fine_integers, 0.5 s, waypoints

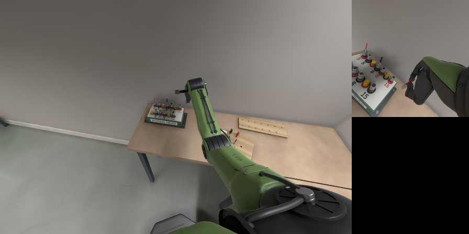R 703 -277 200, 8 -2 -100, 96 -28 8, 0, tips 18 36 106, 19 54 107, 6 44 65, -10 42 58. Base. Head -17 49. Camera 126 -25 755, 63 -19 -75, -30 -96 0
70345,-27657,20022,24649,18424,759,0,1787,3572,10579,1942,5354,10740,644,4412,6545,-1021,4244,5818,0,0,0,-3003,8499

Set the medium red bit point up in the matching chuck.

70485,-27758,19881,24659,18405,651,31,1843,3870,10465,1988,5061,10564,641,4432,6573,-1019,4247,5810,4966,246,1055,-2972,8503
